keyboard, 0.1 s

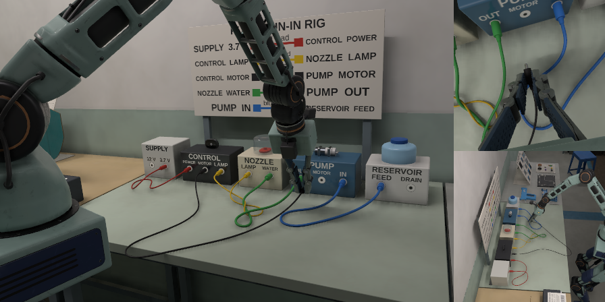R 168 345 961, 19 90 38, 90 -1 -44, 11. Base. Camera 416, -2 25 97, 100 6 0

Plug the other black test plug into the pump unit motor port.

> d10 f2 w11 x11
